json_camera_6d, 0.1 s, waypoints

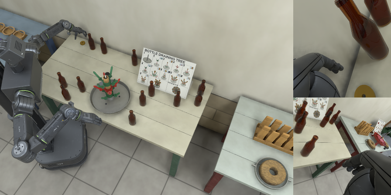R -326 146 1551, 1 54 84, 99 -14 8, 81, tips 13 -10 103, 18 89 104, 3 90 105, -11 90 102, -24 88 86. L -588 -541 2319, 1 54 84, -91 35 -22, 81, tips 13 10 103, 20 -86 105, 6 -89 105, -8 -34 55, -18 -33 50. Base. Camera 1727, -1 -54 -84
{"right": {"position": [-0.326, 0.146, 1.551], "rotation": [-0.158, -0.829, 0.537, 0.987, -0.139, 0.076], "gripper": 0.081, "thumb": [0.013, -0.010, 0.103], "index": [0.018, 0.089, 0.104], "middle": [0.003, 0.090, 0.105], "ring": [-0.011, 0.090, 0.102], "little": [-0.024, 0.088, 0.086]}, "left": {"position": [-0.588, -0.541, 2.319], "rotation": [0.410, 0.764, -0.498, -0.912, 0.347, -0.217], "gripper": 0.081, "thumb": [0.013, 0.010, 0.103], "index": [0.020, -0.086, 0.105], "middle": [0.006, -0.089, 0.105], "ring": [-0.008, -0.034, 0.055], "little": [-0.018, -0.033, 0.050]}, "base": [0.000, 0.000, 0.000]}

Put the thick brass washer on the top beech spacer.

{"right": {"position": [-0.326, 0.146, 1.551], "rotation": [-0.158, -0.828, 0.537, 0.987, -0.139, 0.076], "gripper": 0.081, "thumb": [0.013, -0.010, 0.103], "index": [0.018, 0.089, 0.104], "middle": [0.003, 0.090, 0.105], "ring": [-0.011, 0.090, 0.102], "little": [-0.024, 0.088, 0.086]}, "left": {"position": [-0.588, -0.537, 2.324], "rotation": [0.410, 0.764, -0.499, -0.912, 0.349, -0.216], "gripper": 0.081, "thumb": [0.013, 0.010, 0.104], "index": [0.020, -0.087, 0.105], "middle": [0.006, -0.089, 0.105], "ring": [-0.008, -0.033, 0.055], "little": [-0.018, -0.033, 0.048]}, "base": [0.000, 0.001, 0.000]}
